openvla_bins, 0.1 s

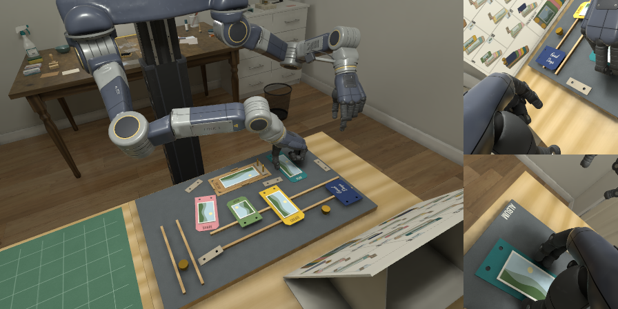R 169 23 828, 6 79 61, 90 -32 31, 52, tips 15 13 124, 24 80 125, 6 80 125, -10 40 66, -21 39 60. L 327 -103 825, 6 78 62, -2 -62 79, 36, tips 15 -12 124, 15 -82 125, 6 -44 75, -10 -40 66, -21 -39 60. Base. Camera 571, -6 -79 -61

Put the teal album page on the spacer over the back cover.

127 129 128 128 128 128 140 128 128 128 128 128 128 128 128 128 128 128 128 128 128 128 128 128 128 128 128 128 96 128 128 128 128 128 128 128 128 128 128 128 128 128 128 128 128 128 128
